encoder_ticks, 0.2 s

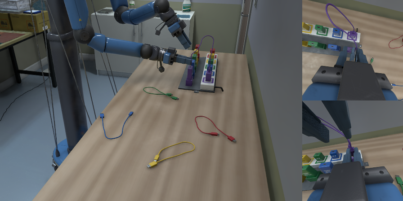R joints -29 0 76 -99 -30 104, 596 -51 993, 99 0 -14, 0 -100 0, 12. L joints -34 15 97 -19 -81 30, 581 -31 1069, 60 -1 -80, -2 -100 0, 34. Torso joints 835. Base. Camera 725 -1372 1478, -21 85 -48, 97 24 0
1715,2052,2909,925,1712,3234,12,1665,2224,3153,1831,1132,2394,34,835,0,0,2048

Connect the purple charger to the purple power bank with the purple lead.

1690,2070,2873,911,1688,3258,0,1662,2222,3160,1829,1124,2395,34,835,0,0,2048
